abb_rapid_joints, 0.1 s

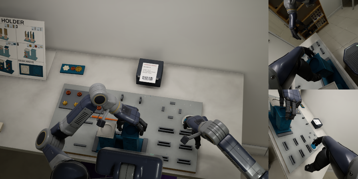R joints 66 88 -64 122 87 -80 26, 409 -177 195, 0 0 -100, 87 50 0, 83, tips 15 -2 124, 24 95 126, 7 96 125, -10 40 66, -22 39 59. L joints 36 67 -52 102 94 -97 -29, 406 71 172, -1 -4 -100, 0 100 -4, 73, tips 15 -2 124, 24 -90 126, 7 -90 126, -10 -41 58, -21 -38 54. Torso joints 488. Base. Camera -411 -119 1621, 57 12 -81, 18 -98 -2
T_ROB_R: MoveAbsJ [66.4,88.4,-63.9,121.8,86.5,-79.6,25.7], vmax, fine, tool0;
T_ROB_R: g_MoveTo 82.5;
T_ROB_R: Set_thumb [14.9,-2.0,124.3];
T_ROB_R: Set_index [23.6,95.2,125.6];
T_ROB_R: Set_middle [6.6,95.8,125.4];
T_ROB_R: Set_ring [-9.8,40.3,65.7];
T_ROB_R: Set_little [-21.5,38.8,59.0];
T_ROB_L: MoveAbsJ [35.6,66.5,-51.6,102.0,93.5,-96.7,-29.0], vmax, fine, tool0;
T_ROB_L: g_MoveTo 72.8;
T_ROB_L: Set_thumb [15.0,-2.1,124.5];
T_ROB_L: Set_index [23.9,-89.9,125.6];
T_ROB_L: Set_middle [6.6,-89.9,125.5];
T_ROB_L: Set_ring [-9.7,-40.7,58.1];
T_ROB_L: Set_little [-20.7,-37.7,54.0];
Set_torso [487.7];
Set_base [0.0,0.0,0.0];

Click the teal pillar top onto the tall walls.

T_ROB_R: g_MoveTo 82.8;
T_ROB_R: Set_thumb [14.5,-2.0,124.3];
T_ROB_R: Set_index [23.7,95.9,125.7];
T_ROB_R: Set_middle [6.6,96.2,125.5];
T_ROB_R: Set_little [-21.3,38.8,59.1];
T_ROB_L: g_MoveTo 78.2;
T_ROB_L: Set_thumb [15.0,-0.4,124.4];
T_ROB_L: Set_index [23.8,-92.7,125.6];
T_ROB_L: Set_middle [6.6,-93.9,125.5];
T_ROB_L: Set_ring [-9.7,-40.7,59.1];
T_ROB_L: Set_little [-20.2,-37.6,54.2];
Set_base [0.1,-0.1,0.0];
